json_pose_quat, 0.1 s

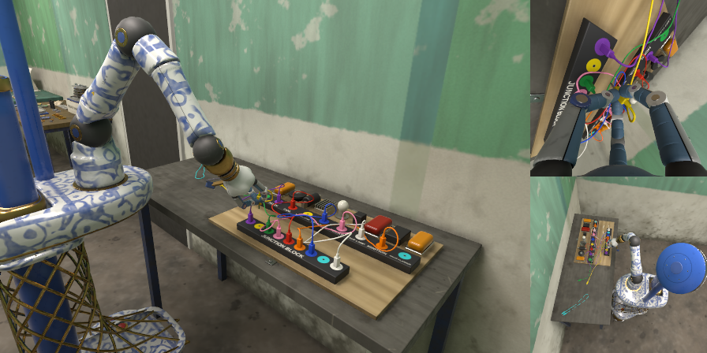R 354 -409 129, 66 3 -75, 75 3 66, 5, tips 0 -7 144, 11 3 146, -12 4 146. Base. Camera -262 -1070 558, 65 66 -37, 72 -70 1
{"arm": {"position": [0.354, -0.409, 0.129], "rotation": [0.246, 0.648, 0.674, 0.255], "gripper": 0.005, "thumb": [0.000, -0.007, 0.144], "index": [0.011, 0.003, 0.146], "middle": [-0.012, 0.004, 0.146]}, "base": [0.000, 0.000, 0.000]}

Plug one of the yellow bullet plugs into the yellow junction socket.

{"arm": {"position": [0.355, -0.413, 0.100], "rotation": [0.255, 0.654, 0.665, 0.254], "gripper": 0.000, "thumb": [0.000, -0.001, 0.141], "index": [-0.005, -0.002, 0.137], "middle": [0.004, -0.002, 0.137]}}
